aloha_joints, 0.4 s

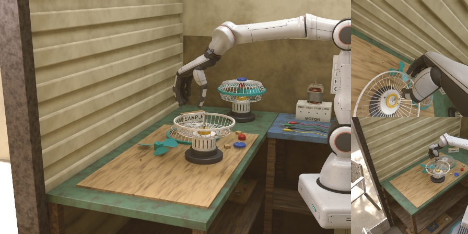R joints 20 -3 101 -24 53 2, 594 -201 1079, 0 0 -100, 85 -52 0, 55, tips 21 28 176, 30 105 178, 5 105 178, -18 105 173, -39 108 155. Torso joints 412. Camera 665 1515 1490, -1 -96 -26, -100 1 0
[0.352, -0.047, 1.756, -0.411, 0.931, 0.027, 0.41, 0.021, 0.028, 0.176, 0.030, 0.105, 0.178, 0.005, 0.105, 0.178, -0.018, 0.105, 0.173, -0.039, 0.108, 0.155, 0.412]

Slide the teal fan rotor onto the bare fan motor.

[0.294, 0.271, 1.410, -0.757, 1.122, 0.495, 0.41, 0.021, 0.028, 0.176, 0.030, 0.106, 0.178, 0.005, 0.105, 0.178, -0.018, 0.106, 0.173, -0.039, 0.108, 0.155, 0.412]
